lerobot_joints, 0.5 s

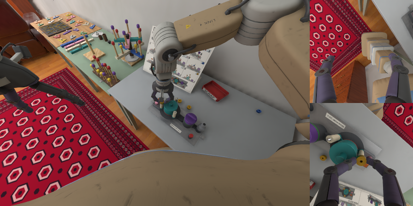R joints 106 2 -114 93 -67 14 109, 358 -110 115, 1 0 -100, 31 95 0, 18, tips 0 -18 145, 0 17 146. L joints 151 39 -122 130 -67 41 -93, 269 239 310, 0 0 -100, 0 -100 0, 126, tips 0 75 146, 0 -74 147. Torso joints 569. Base. Camera 69 -39 567, 53 -6 -84, -15 -99 -2
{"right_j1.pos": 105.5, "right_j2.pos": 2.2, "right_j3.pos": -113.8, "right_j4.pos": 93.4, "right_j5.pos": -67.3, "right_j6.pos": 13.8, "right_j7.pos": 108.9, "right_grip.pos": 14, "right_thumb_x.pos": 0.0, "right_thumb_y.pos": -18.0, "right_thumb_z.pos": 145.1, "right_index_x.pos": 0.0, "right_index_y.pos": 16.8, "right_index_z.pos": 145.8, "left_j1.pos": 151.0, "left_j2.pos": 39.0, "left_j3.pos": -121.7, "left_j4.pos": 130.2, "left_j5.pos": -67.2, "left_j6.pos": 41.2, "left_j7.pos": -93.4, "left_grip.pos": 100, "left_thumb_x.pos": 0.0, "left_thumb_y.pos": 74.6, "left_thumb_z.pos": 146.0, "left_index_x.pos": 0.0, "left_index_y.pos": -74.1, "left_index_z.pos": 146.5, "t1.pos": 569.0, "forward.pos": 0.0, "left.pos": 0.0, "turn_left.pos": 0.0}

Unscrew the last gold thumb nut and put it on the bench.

{"right_j1.pos": 111.1, "right_j2.pos": -0.4, "right_j3.pos": -121.6, "right_j4.pos": 94.9, "right_j5.pos": -58.3, "right_j6.pos": 18.4, "right_j7.pos": 47.4, "right_grip.pos": 3, "right_thumb_x.pos": 0.0, "right_thumb_y.pos": -4.2, "right_thumb_z.pos": 138.9, "right_index_x.pos": 0.0, "right_index_y.pos": -5.0, "right_index_z.pos": 135.6, "left_j1.pos": 151.2, "left_j2.pos": 39.0, "left_j3.pos": -121.7, "left_j4.pos": 130.1, "left_j5.pos": -67.3, "left_j6.pos": 41.4, "left_j7.pos": -93.5, "left_grip.pos": 100, "left_thumb_x.pos": 0.0, "left_thumb_y.pos": 74.6, "left_thumb_z.pos": 146.0, "left_index_x.pos": 0.0, "left_index_y.pos": -74.1, "left_index_z.pos": 146.5, "t1.pos": 567.9, "forward.pos": 0.0, "left.pos": 0.0, "turn_left.pos": 0.0}
